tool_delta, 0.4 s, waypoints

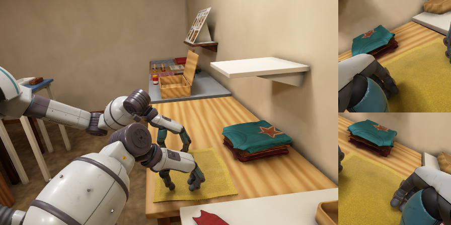R 5 465 493, 3 98 18, 100 -5 8, 41, tips 21 28 153, 30 89 154, 6 89 155. L -11 468 667, 7 98 -17, -100 5 -8, 41, tips 21 -27 153, 30 -89 154, 6 -88 154. Base. Camera 493, -3 40 92, 100 7 0

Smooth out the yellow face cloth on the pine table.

R499500504500500500501t500500500i500500500m500500500 L500500503500500500501t500500500i500500500m500500500 B500500500
